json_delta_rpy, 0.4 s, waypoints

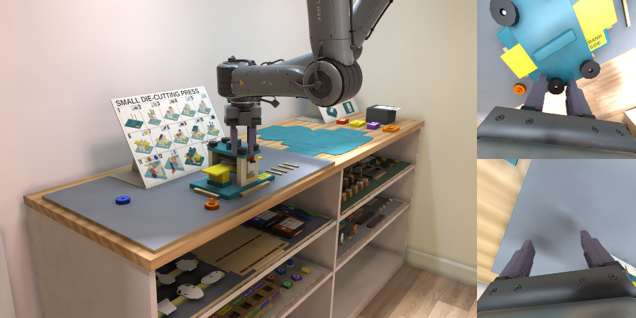R 534 -222 904, -3 3 -100, -65 75 4, 79. L 300 127 977, 0 0 -100, -66 -75 0, 35. Base. Camera -420 1035 1307, 60 -74 -30, -78 -63 0

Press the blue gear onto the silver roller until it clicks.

{"right": {"position": {"x": -0.8, "y": -0.3, "z": 58.3}, "rotation": {"roll": 0.0, "pitch": 0.1, "yaw": 0.0}}, "left": {"position": {"x": 0.3, "y": 0.6, "z": 12.8}, "rotation": {"roll": 0.0, "pitch": 0.0, "yaw": 30.9}}, "base": {"forward": 0.2, "left": 0.0, "turn_left": 0.0}}
